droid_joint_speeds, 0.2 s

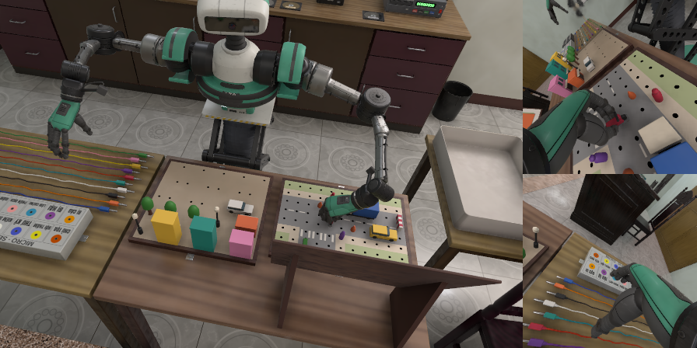R joints 85 97 -64 119 77 -68 35, 459 -423 1024, 1 0 -100, 98 -17 1, 96, tips 15 -12 123, 21 106 124, 4 106 125, -13 107 122, -28 104 102. L joints 73 77 -75 78 125 -81 -98, 444 420 848, 1 -1 -100, 3 100 -1, 7, tips 16 -35 124, 24 -57 125, 6 -57 125, -10 -43 57, -22 -42 51. Torso joints 226. Base. Camera 1167 258 1790, -68 -8 -73, -18 98 5

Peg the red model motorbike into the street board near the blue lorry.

[0.00, 0.00, 0.00, 0.00, 0.00, 0.00, 0.00, 0.00, 0.000, 0.000, 0.000, 0.000, 0.000, 0.000, 0.000, 0.000, 0.000, 0.000, 0.000, 0.000, 0.000, 0.000, 0.000, -0.07, -0.05, -0.01, -0.06, 0.00, 0.06, -0.07, 1.00, 0.000, 0.000, 0.000, 0.000, 0.000, 0.000, 0.000, 0.000, 0.000, 0.000, 0.000, -0.006, 0.000, 0.000, 0.000, 0.000, 0.000, 0.000, 0.00]
